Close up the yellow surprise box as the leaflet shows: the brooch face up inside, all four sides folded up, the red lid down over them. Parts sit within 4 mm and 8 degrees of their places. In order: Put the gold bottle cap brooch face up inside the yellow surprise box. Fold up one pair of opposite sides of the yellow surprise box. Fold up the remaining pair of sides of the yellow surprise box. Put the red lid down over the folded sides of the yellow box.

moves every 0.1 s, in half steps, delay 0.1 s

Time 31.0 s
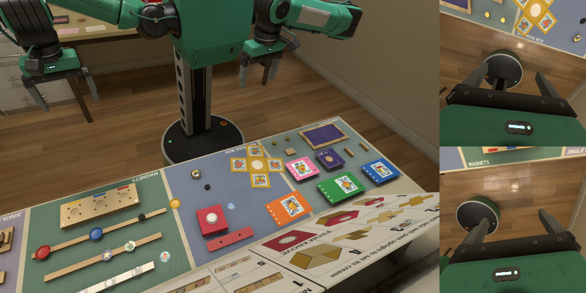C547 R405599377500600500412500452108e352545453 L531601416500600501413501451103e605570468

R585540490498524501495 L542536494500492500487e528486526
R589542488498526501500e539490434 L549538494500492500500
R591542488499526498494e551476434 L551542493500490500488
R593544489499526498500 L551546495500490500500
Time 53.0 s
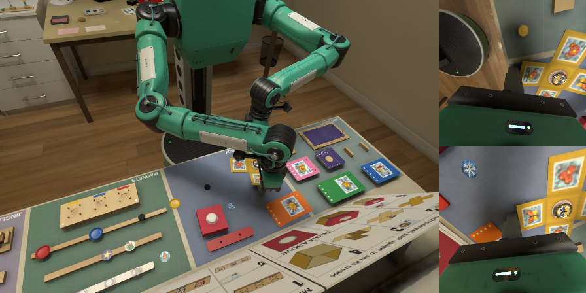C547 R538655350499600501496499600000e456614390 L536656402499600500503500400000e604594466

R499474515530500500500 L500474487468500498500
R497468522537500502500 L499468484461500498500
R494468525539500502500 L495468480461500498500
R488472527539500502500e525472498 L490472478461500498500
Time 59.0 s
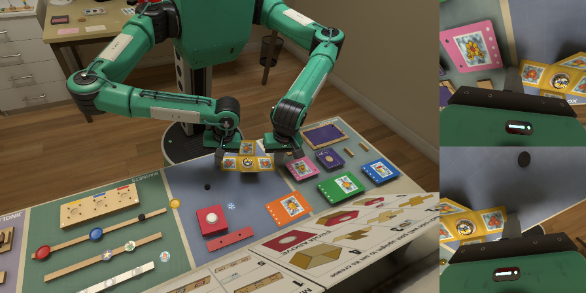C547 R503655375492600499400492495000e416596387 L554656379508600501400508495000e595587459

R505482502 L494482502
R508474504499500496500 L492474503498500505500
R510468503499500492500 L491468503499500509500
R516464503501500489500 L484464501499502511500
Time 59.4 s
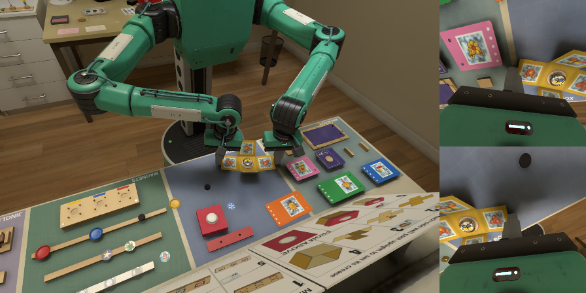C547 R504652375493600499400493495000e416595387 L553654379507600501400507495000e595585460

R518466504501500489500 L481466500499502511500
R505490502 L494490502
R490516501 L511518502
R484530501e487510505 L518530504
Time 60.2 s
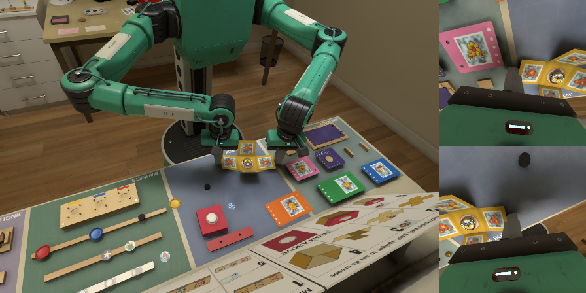C547 R503653375499600499400499495000e412595388 L554655379500600501400500496000e597587461

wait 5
R501498504
hold
hold
hold
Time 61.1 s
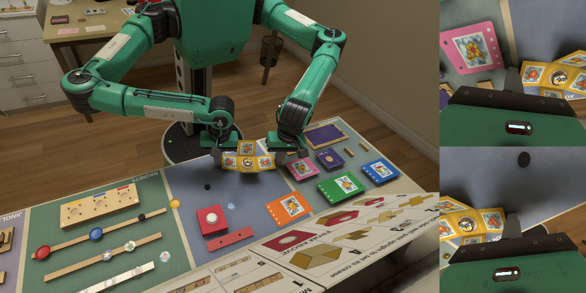C547 R503655375499600499400499495000e412596389 L554656379500600501400500496000e598588461

R505496502 L494498502
R510492503499500498500 L490494501499498503500
R513482502500500483500 L488484502499498515500
R514474504502500470500 L488474502498500530500
R518470504502500463500 L482468502498500539500
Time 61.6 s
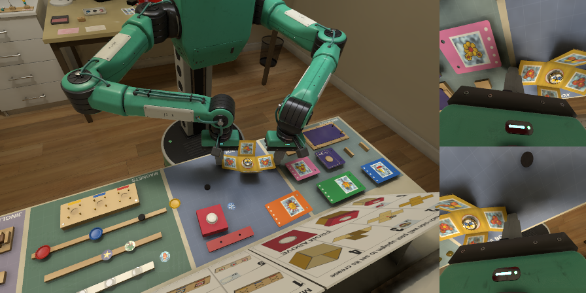C547 R504653375504600499400504495000e410596389 L553654379496600500400496495000e598588461

R522470503502500461500 L478470503498500539500
R527472504502500461500 L475472502497500539500
R527476504502500461500 L473478501497500539500
R531480504502500461500 L473482501498500537500
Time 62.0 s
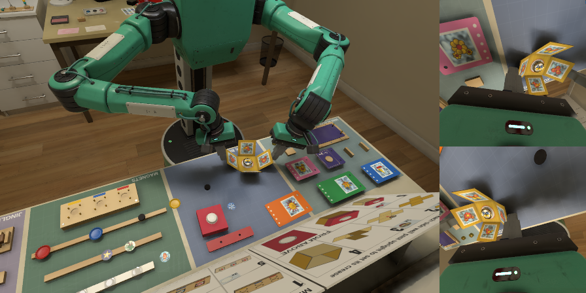C547 R509647375532595501405532495000e401598392 L548648379468595499405468495000e604593465

R531486504502500463500 L471488502499500534500
R533492503502500474500 L468492500498500526500
R533498503501500485500e511508496 L468498500499500515500
R533502503500500494500 L468502500
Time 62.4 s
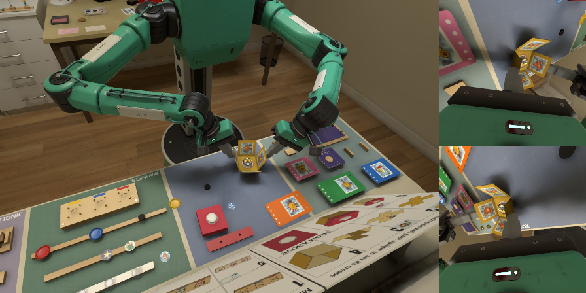C547 R515644376554584502416554495000e395602395 L542646378446584498416446495000e605600467

R528506503 L473506501499500503500
R525508504 L475508502
R520510504 L482510502
R514506504 L488506502
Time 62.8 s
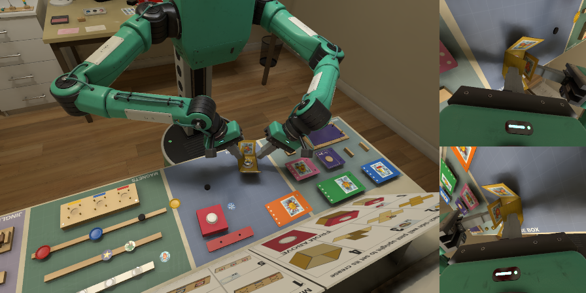C547 R521645376557582502418557495000e400603394 L536647378443582497418443496000e603602466

hold
R491496503 L510496503
R477492501 L523494505
R466492501499500504500 L534494505501500496500
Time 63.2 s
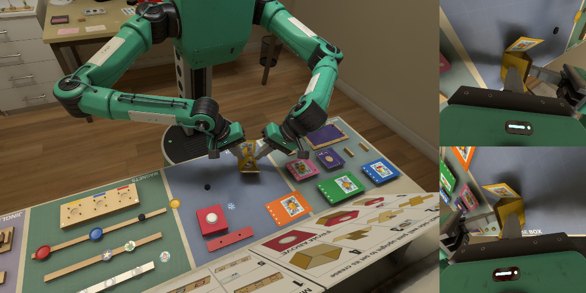C547 R523647376557582502418557495000e401604393 L534648378443582497418443496000e602603466

R462498500499500509500 L540498505501500491500
R458508500498500513500 L544506504500500487500
R458514500499500515500 L546514503499500485500
R460508501499500511500 L542508505501500489500
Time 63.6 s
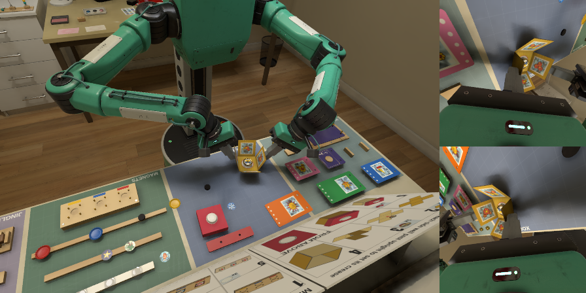C547 R514647376552586501415552495000e396602395 L542648378448585498415448496000e605601467

R465498502 L535498505
R468490500499500498500 L533488503500500500500
R470486500 L529486505499500503500
R482490502501500497500 L518490504
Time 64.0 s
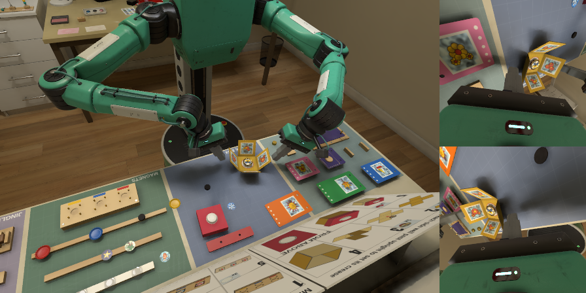C547 R506647375548587501413548495000e390601398 L551649379452588498413452495000e607600469

L508496504501500502500
hold
hold
R499496479498496507514 L499498504510490503514e494492496
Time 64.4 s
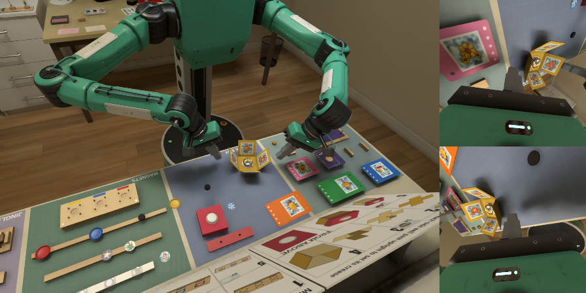C547 R504646375550587501413550495000e387600399 L553648379450587498413450495000e608600470

R496492453497492516500 L499496504519478506518
R497490429495490521500e550486472 L501494502522474509500
R495490417494488525521e559484469 L499496503522474509509
R494492409495486527500e569486468 L499496504522474509500
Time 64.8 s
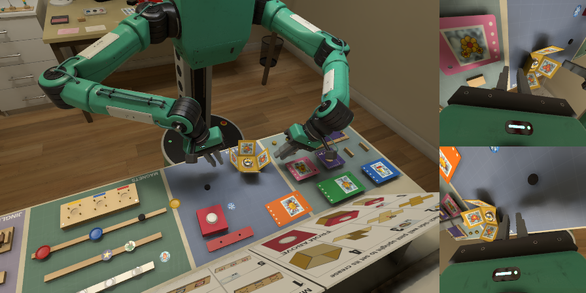C547 R503646366541591502409541490014e393599396 L553647379447585501417449479018e607598469

R493498407495486527525e577484467 L499496504522476509509
R493502407495486527500 L499492504522476509500
R493504407493486528527 L498494505522474509510
R494506409493486528500 L499494504522474509500
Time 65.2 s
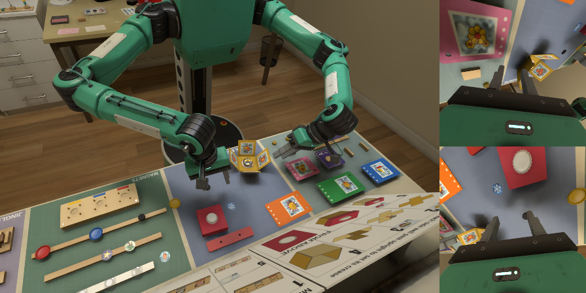C547 R502645345522598503405522479059e409595389 L553647379441581505427449455037e606600468

R493504413492488526515 L499496504524476509509
R492502429493490522500 L499496503524476509500
R493500448495492516500 L499494503520476508500
R497500473497496510500 L501494504512484504500
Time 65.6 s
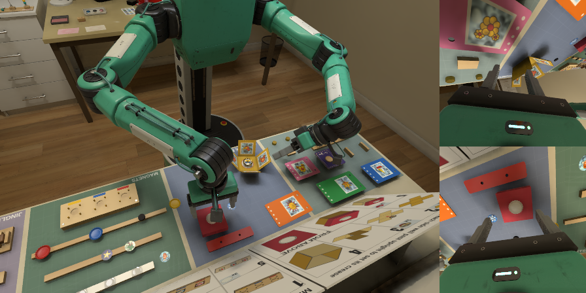C547 R500647327504600500405504470095e426593385 L552646379435575507441455433055e606601468

L501496504
hold
hold
R501502502498500501497 L501496502510490503509
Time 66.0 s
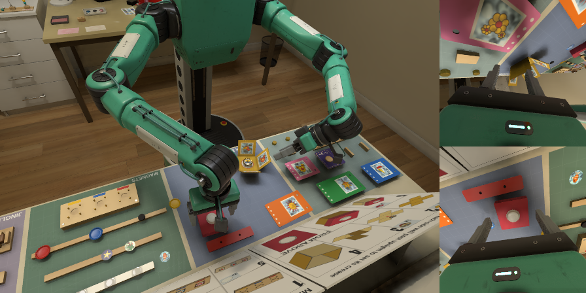C547 R500647323500600499405499468095e430592385 L552646379433574507447458427055e606601468

R499508503500500500493 L501496502520478508518
R499510504 L501496502522474509500
R499510504 L501494504522474509509
R500508506 L499492503522474509500
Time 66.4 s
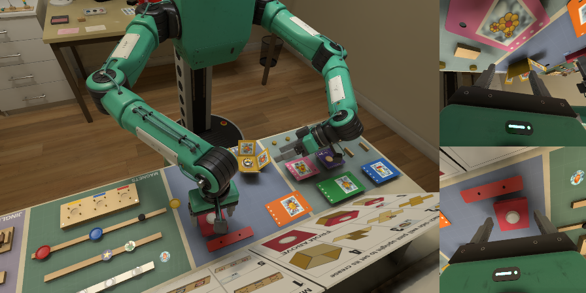C547 R500648323500600499405499468088e430593385 L552645379429571506456463418073e607602469

R500508506 L499494503522476509509
R499508504 L499496503522476509500
R499508503498500501497 L501496502522474509510
R501506502498500501497 L501494502522474509500
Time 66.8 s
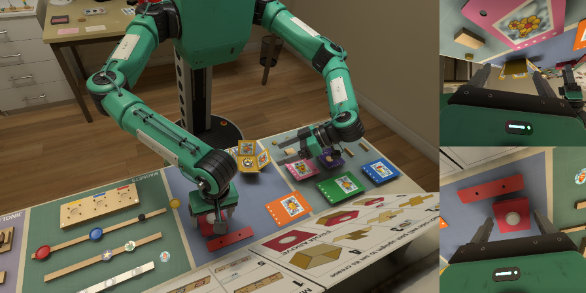C547 R500651323500600499405499468088e429594385 L552645379424565504475476406091e608604470

R501506502 L501492502522474509509
R501506502 L501494502522474509500
R501506502 L501496502520478508500
L501496502512486504500
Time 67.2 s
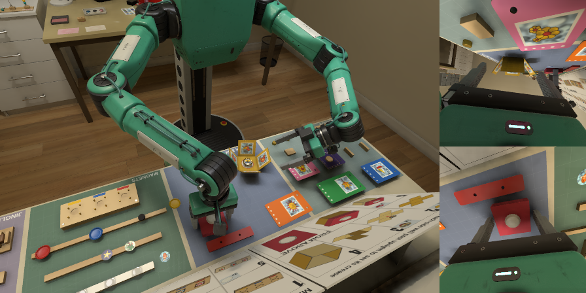C547 R500653323499600499405499468085e429595385 L552644379419559499498495400110e610606472

R499500504
hold
R499498503500500500479
hold
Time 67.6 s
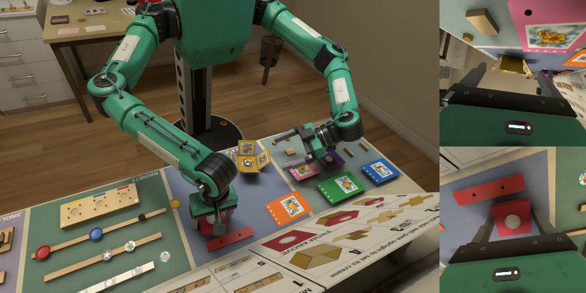C547 R500654323499600498405499468085e429595385 L552643379418557497504500400110e611606473

hold
hold
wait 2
R503478508e509488497 L484510501
R508460516500502500500e502480499 L466522499
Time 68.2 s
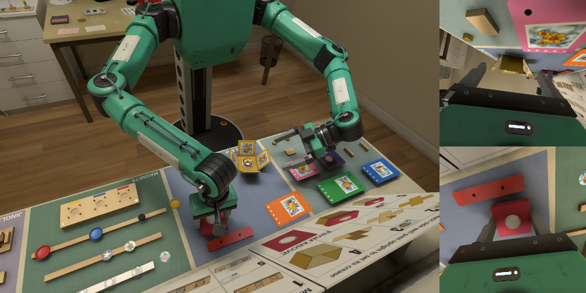C547 R500654323499600499405499468071e429595385 L552643379418557497504500400110e611606473

R518454534501504496500e494484500 L453530497
R530460551501506491500e491490499 L450530496500498500500
R537462564502510489500 L453526497
R541460570502512489500 L460520501
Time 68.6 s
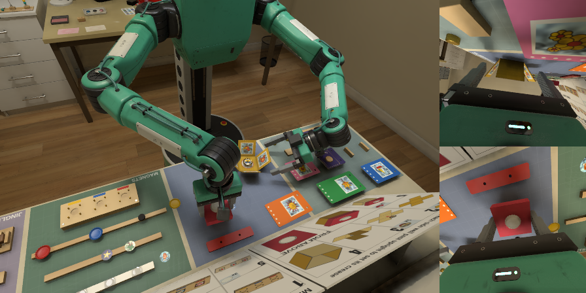C547 R502647328502600499405501470071e427592385 L544649378418557497504500400110e607609471

R543460574502510489500 L462512500
R541462575504510488500 L466512501
R529470579504512486500 L482506502
R517478585502512487500 L495500504500500500491
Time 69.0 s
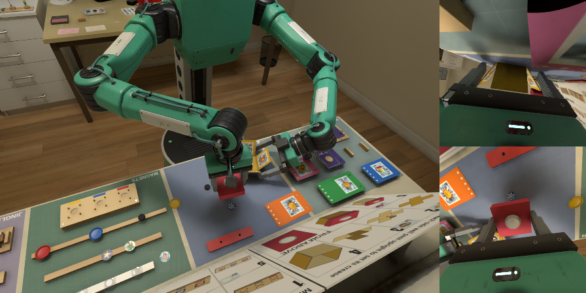C547 R512638345511599500403511479071e423591386 L534653377418557496505500400110e604612469

R506482591502510487500e458500508
R501486589504510488500 L501496504500500500484e494496496
R503494577504510488500 L501494504e495494498
R508502567502510489500 L499494504500500500490e495496498
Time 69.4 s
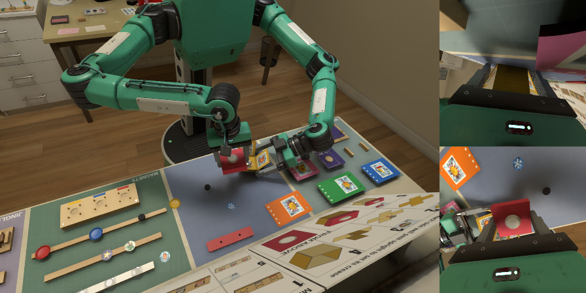C547 R514635363521598500403520487071e414590388 L534654377418557497505501400091e604612469

R514512552502508489500e491524503 L499498504500500500500e497500499
R517514538503508490500
R512510521 L501496504
hold
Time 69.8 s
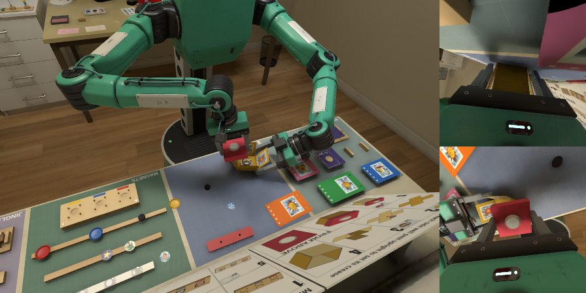C547 R517637374528596500404528494071e410594389 L534653377418557497505501400081e604611469

hold
L501498502500500500490
hold
L499496504
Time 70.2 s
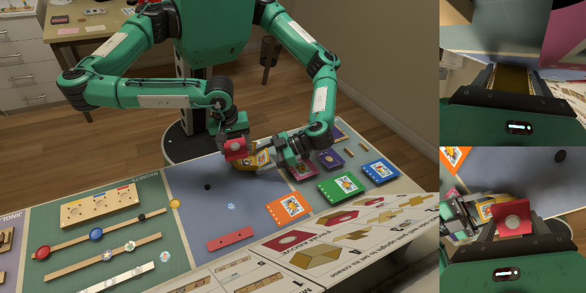C547 R517637375529596500404529495071e410594389 L534653378418557497505501400078e604611469

hold
R501496504
hold
L501498502498500501493
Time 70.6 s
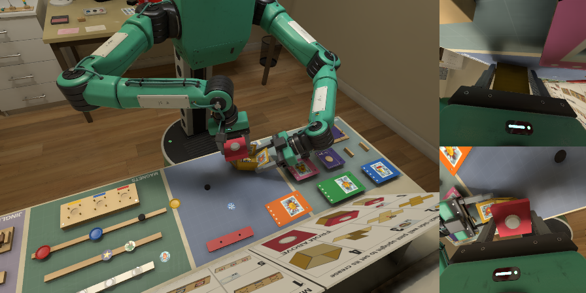C547 R517637375529596500404529495071e410594389 L534653378418557497505501400071e604611469

L501498504
hold
hold
hold
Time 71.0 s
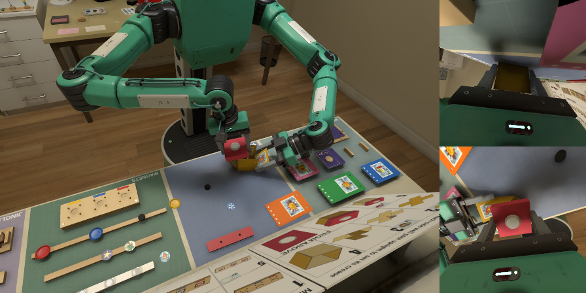C547 R517637375529596500404529495071e410594389 L534653378418557496504500400065e605611470

R501498502
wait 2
R498506507499506498500
R498514511499510498500
R501514508499508498500
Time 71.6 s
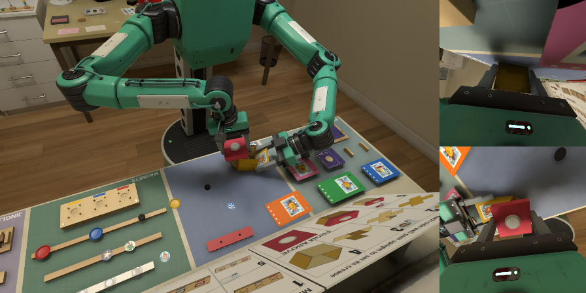C547 R517638376530595499405530497071e410594389 L534653378418557496504500400065e605611470

R506510504
R514506504499500498500
R522502503
R526498502
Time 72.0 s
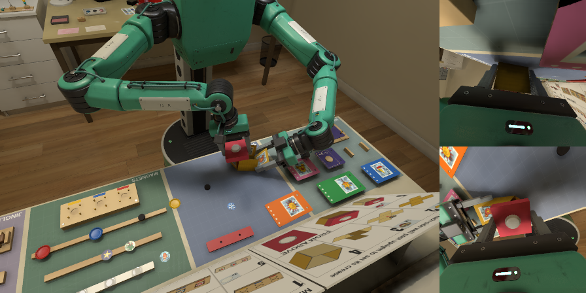C547 R519641376531595498405531500071e410596389 L534653378418557496505500400065e605611470

R526496502
R524496502
R525498504
R518500504
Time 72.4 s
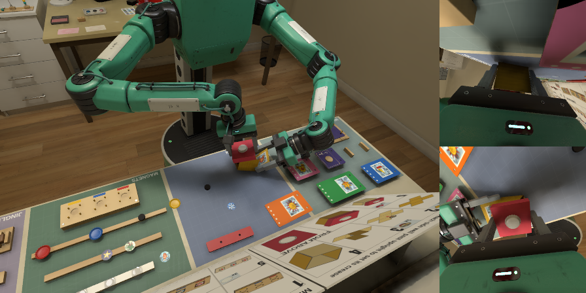C547 R524641376531595498405531499071e415596388 L534653378418557496505500400065e605611470

R513502502
R507502502
R503504503
hold
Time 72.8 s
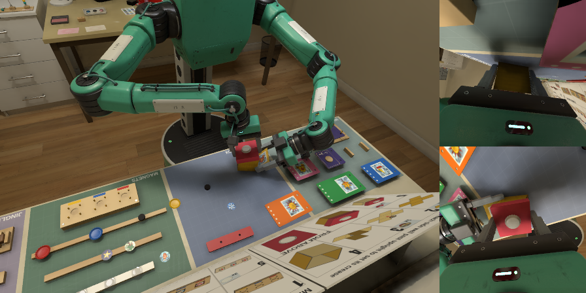C547 R527641376531595498405531499071e418597387 L534653378418557496504500400065e605611470

hold
hold
L501498502500500500509
hold
hold
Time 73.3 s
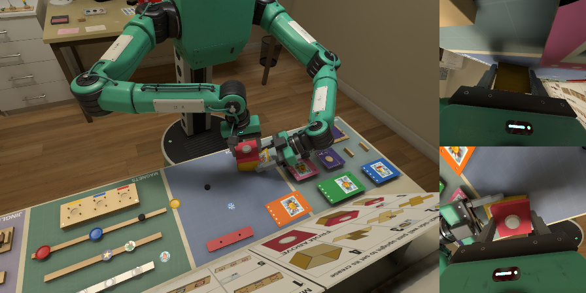C547 R527641376531595498405531499071e418597387 L534653378418557496504500400074e605611470

hold
L511496502
L530494502500504500500
L546492503500506500500
L546492503500508500500
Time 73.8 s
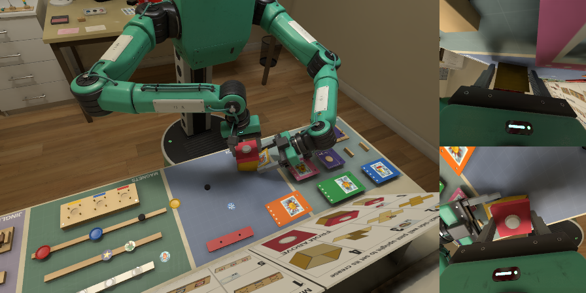C547 R527641376531595498405531499071e418597387 L537653378418557497503500400074e605611470

L535494503
hold
hold
L499500503500500500471
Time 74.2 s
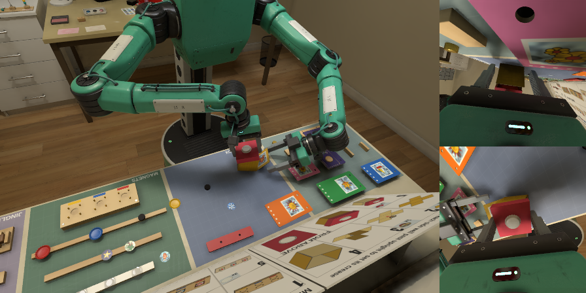C547 R527641376531595498405531499071e418597387 L544652378418557500500500400074e605610470

hold
hold
hold
hold
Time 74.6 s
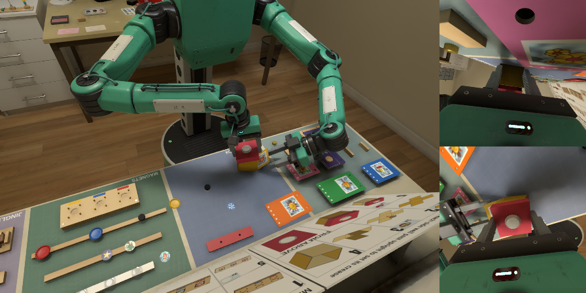C547 R527641377531595498405531499071e418597387 L544652378418557500500500400045e605610470

L491496503
L482494502
R503502501 L477492501
R505502502 L478490503
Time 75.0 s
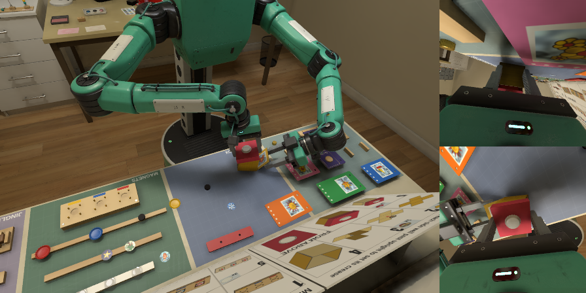C547 R527641377531595498405531499071e418597387 L541651378418557500500500400045e605610469

R505502502 L478492503
R505502502498500501500 L480496503
R505504502499500511500 L488498502
R505506502499500522500
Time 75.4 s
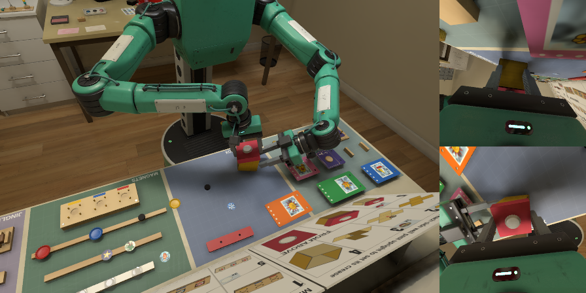C547 R527641377530595498405530499071e419597387 L537650378418557500500500400045e604610469

R503508501499500528500
R501508502500500530500 L499498503
R499508503498500530500
R501508502499500528500e554484496
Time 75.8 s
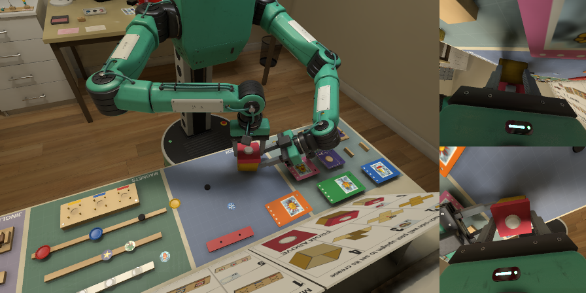C547 R528643376512599499401512500071e429594385 L537650378418557500500500400045e604610469

R501506502500500517500e535490498
R501502502
hold
hold
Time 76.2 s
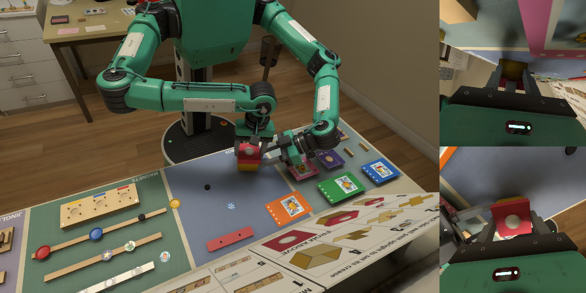C547 R528643377499600498400499500071e436591385 L537650378418557500500500400045e604610469

hold
R501502502498500501514 L524490502
R501502502498500501519 L549480502500500500522
L570466501
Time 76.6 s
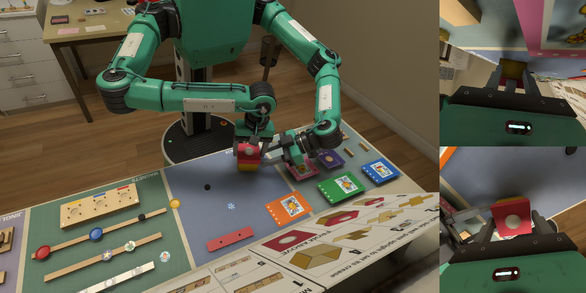C547 R528644377499600498400499499089e436591385 L540649378418557500500500400045e604609469

R499494503500500500503 L575456504500500500532
R499474503 L565456505
R499452503500500500505 L548466505
R501432502 L524480502
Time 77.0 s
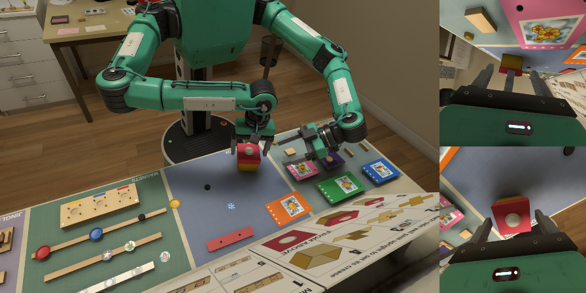C547 R528641376499600498400499499098e436591385 L554641378418557500500500400080e609605471

R501424502 L507492502
R500430500e508464499 Le494500494
R498448501
R499472503
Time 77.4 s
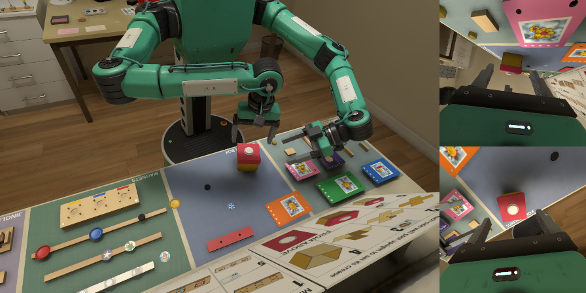C547 R528627376499600498400499499098e437584385 L556640378418557500500500400080e610603471

R501490502500500500503
R501498502
hold
hold
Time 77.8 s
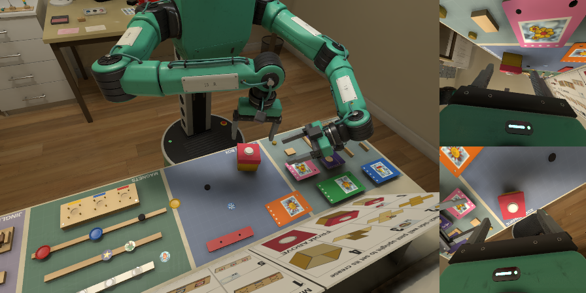C547 R528624376499600498400499499101e437582385 L556640378418557500500500400080e610603471

hold
hold
hold
hold
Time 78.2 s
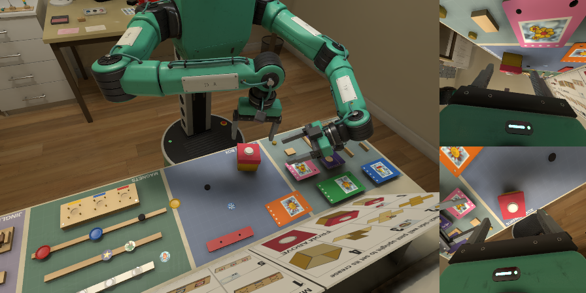C547 R528624377499600498400499499101e437582385 L556640378418557500500500400080e610603471

hold
hold
hold
hold
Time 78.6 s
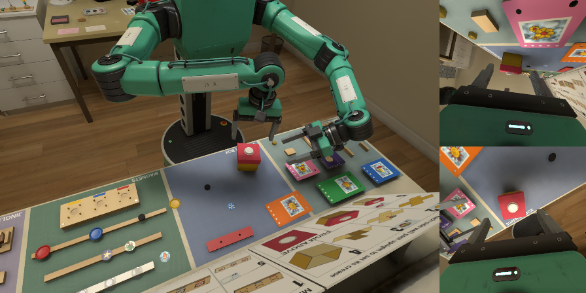C547 R528624376499600498400499499101e437582385 L556640378418557500500500400080e610603471

done
